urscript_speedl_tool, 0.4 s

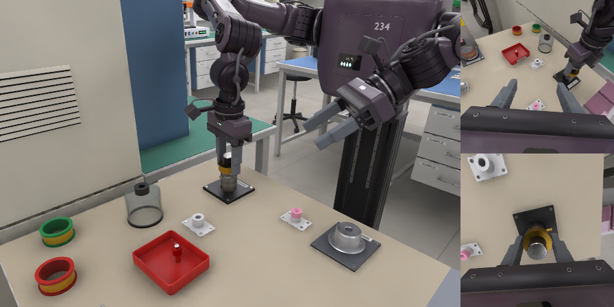R -2 367 689, 0 100 0, -57 0 82, 47. L 157 233 561, -81 59 -5, -6 0 100, 70. Base. Camera 437, 0 44 90, 100 -1 0

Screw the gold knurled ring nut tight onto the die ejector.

speedl(in_tool([0.000, 0.001, 0.001, 0.00, 0.00, -0.04]), a=5) # right
rq_move(116) # right
speedl(in_tool([0.000, 0.001, 0.000, 0.00, 0.00, 0.00]), a=5) # left
rq_move(94) # left
set_base([0.000, 0.000, 0.000])
